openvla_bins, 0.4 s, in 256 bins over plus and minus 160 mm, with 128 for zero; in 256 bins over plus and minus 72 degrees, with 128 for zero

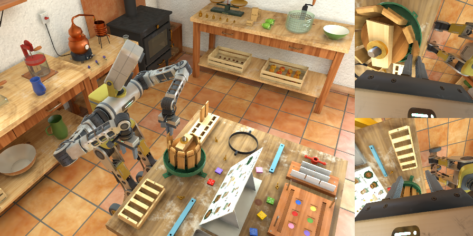R -226 170 1332, 3 74 67, -86 -32 39, 58. L -42 82 1574, 3 75 67, -86 -31 39, 10. Base. Camera 1358, -3 -75 -67

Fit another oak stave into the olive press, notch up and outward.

128 128 128 128 128 128 135 133 130 127 128 128 128 0 128 128 128
